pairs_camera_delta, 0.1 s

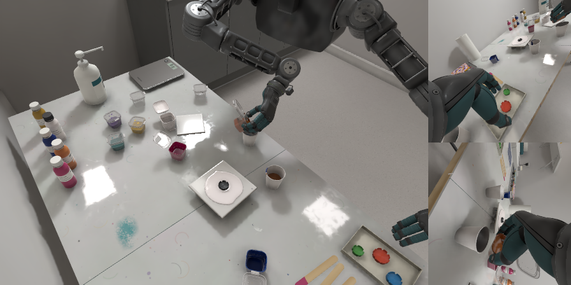R 115 -63 990, -77 47 44, 8 74 -67, 44, tips 16 15 125, 21 73 125, 4 75 125, -12 73 122. L 488 215 707, -4 57 82, 98 -13 13, 66, tips 15 -6 125, 21 -87 125, 4 -88 125, -12 -88 122. Base. Camera 787, 0 -68 -74

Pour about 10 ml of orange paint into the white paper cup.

R: position x=+0 y=+1 z=+1 rotation rx=+0.0 ry=-2.6 rz=+2.4 grip=-15 thumb thumb_x=-1 thumb_y=+9 thumb_z=-1 index index_x=+0 index_y=-4 index_z=-1 middle middle_x=+0 middle_y=-2 middle_z=-1 ring ring_x=+0 ring_y=-1 ring_z=+0 | L: position x=+0 y=+0 z=+0 grip=+1 thumb thumb_x=+0 thumb_y=+0 thumb_z=+0 index index_x=+0 index_y=-1 index_z=+0 middle middle_x=+0 middle_y=+0 middle_z=+0 ring ring_x=+0 ring_y=+0 ring_z=+0 | base forward=+0 left=+0 turn_left=+0.0
